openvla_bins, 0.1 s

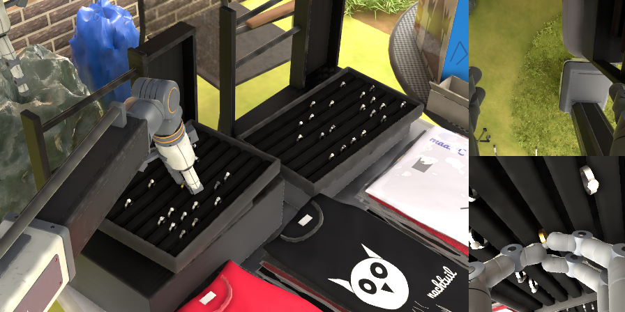R -89 50 1429, 17 60 78, -52 -62 59, 0, tips 0 -9 130, 12 8 130, -12 2 129. L -421 -154 1350, -1 76 65, 70 47 -54, 126, tips 0 75 145, 12 -74 147, -12 -74 147. Camera 1158, 1 -76 -65

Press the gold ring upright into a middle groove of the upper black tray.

128 128 128 128 128 128 3 128 127 128 128 130 128 128 129 128 128 128 128 128 128 128 255 128 128 128 128 128 128 128 128 128
